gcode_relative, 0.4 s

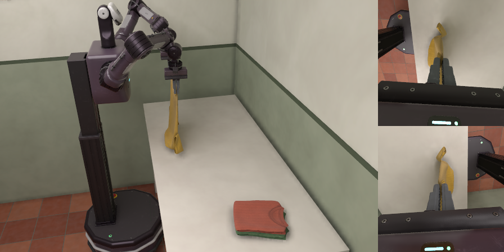R 376 -151 385, 0 0 -100, -100 0 0, 3. L 375 152 386, 0 0 -100, 100 0 0, 4. Base. Camera 243 -1749 1087, 10 86 -49, 99 -13 -2

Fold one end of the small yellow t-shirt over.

T1 G91 G1 X33.8 Y0.2 Z-31.5 A0.0 B0.0 C0.0 S0.0
T2 G91 G1 X33.7 Y0.0 Z-32.2 A0.0 B0.0 C0.0 S5.4
